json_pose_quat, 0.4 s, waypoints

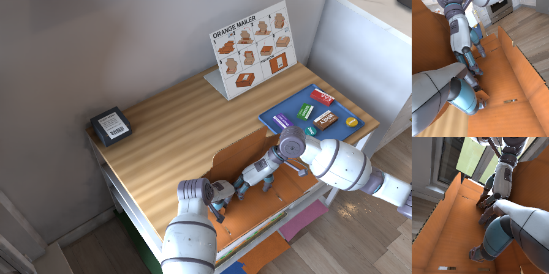R 695 -56 828, 1 1 -100, 33 94 1, 71, tips 24 9 154, 31 104 155, 6 97 154. L 714 80 823, 0 5 -100, -23 97 5, 0, tips 23 -44 153, 30 -61 154, 6 -61 152. Base. Camera 275 486 1996, 48 -37 -79, -60 -80 1
{"right": {"position": [0.695, -0.056, 0.828], "rotation": [0.004, 0.170, 0.985, 0.006], "gripper": 0.071, "thumb": [0.024, 0.009, 0.154], "index": [0.031, 0.104, 0.155], "middle": [0.006, 0.097, 0.154]}, "left": {"position": [0.714, 0.080, 0.823], "rotation": [0.001, -0.115, 0.993, 0.026], "gripper": 0.000, "thumb": [0.023, -0.044, 0.153], "index": [0.030, -0.061, 0.154], "middle": [0.006, -0.061, 0.152]}, "base": [0.000, 0.000, 0.000]}

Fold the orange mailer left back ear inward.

{"right": {"position": [0.682, -0.097, 0.864], "rotation": [0.013, 0.122, 0.986, 0.109], "gripper": 0.055, "thumb": [0.021, 0.019, 0.153], "index": [0.030, 0.096, 0.155], "middle": [0.006, 0.096, 0.155]}, "left": {"position": [0.715, 0.079, 0.804], "rotation": [-0.009, -0.114, 0.989, 0.097], "thumb": [0.024, -0.066, 0.144], "index": [0.029, -0.047, 0.148], "middle": [0.006, -0.058, 0.151]}}
